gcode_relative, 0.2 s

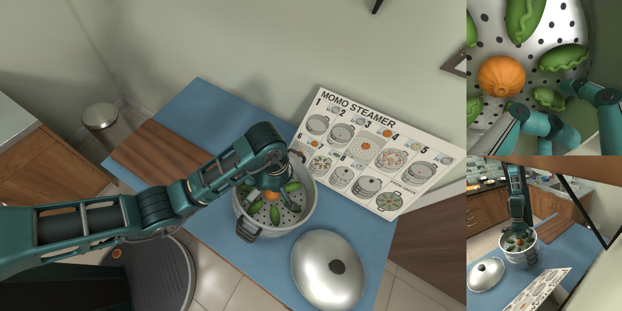R 593 -4 154, -26 14 -96, -84 45 29, 45, tips 0 30 107, 27 16 153, -27 16 153. Base. Camera 437 -174 739, 23 44 -87, 90 -44 1

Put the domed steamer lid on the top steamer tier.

G91 G1 X0.2 Y-0.9 Z16.8 A0.0 B0.0 C0.0 S44.9
